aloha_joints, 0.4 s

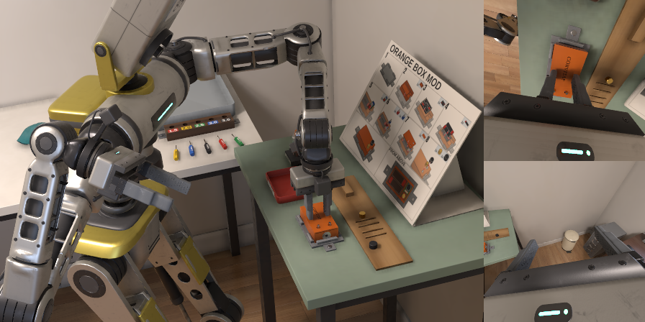R joints 3 67 70 140 -92 99 3, 310 -381 1251, 93 3 -37, 18 -90 39, 110. L joints 94 28 -108 103 -90 75 -162, 412 89 890, -1 2 -100, 84 55 0, 30. Torso joints 416. Base. Camera 772 -1229 1910, -32 78 -54, 94 32 -9
[1.636, 0.488, -1.886, 1.795, -1.568, 1.304, -2.834, 0.27, 0.052, 1.167, 1.225, 2.443, -1.612, 1.722, 0.049, 1.00, 0.416, 0.000, 0.000, 0.000]

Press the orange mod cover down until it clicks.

[1.580, 0.503, -1.911, 1.797, -1.630, 1.238, -2.830, 0.27, 0.048, 1.173, 1.213, 2.439, -1.620, 1.712, 0.051, 1.00, 0.416, 0.000, 0.000, 0.000]
